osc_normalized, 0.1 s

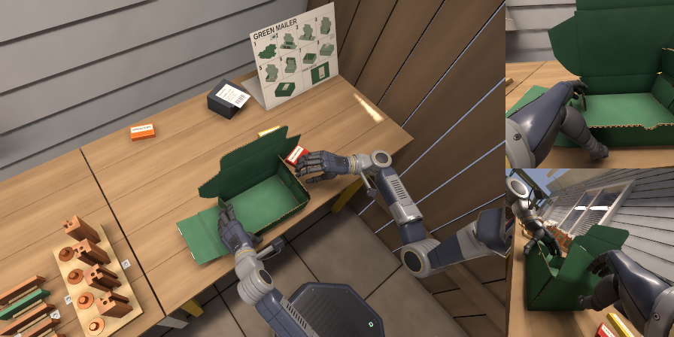R 508 -131 100, 47 60 -65, 39 51 76, 56, tips 15 11 125, 21 81 125, 4 83 126, -13 83 122, -28 85 109. L 529 105 46, 26 -58 -78, -97 -12 -23, 96, tips 15 20 118, 24 -118 117, 2 -118 119, -12 -110 120, -28 -108 100. Base. Camera 330 335 896, 33 -39 -86, -67 -74 7

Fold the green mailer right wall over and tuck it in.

[0.019, 0.060, -0.009, -0.008, 0.010, 0.041, -0.21, 0.000, 0.000, 0.000, 0.000, 0.000, 0.000, 0.000, 0.000, 0.000, 0.000, 0.000, 0.000, 0.000, 0.000, 0.000, 0.000, 0.000, 0.000, 0.000, 0.000, 0.000, -1.00, 0.000, 0.000, 0.000, 0.000, 0.000, 0.000, 0.000, 0.000, 0.000, 0.000, 0.000, 0.000, 0.000, 0.000, 0.000, 0.000, 0.000, 0.000]
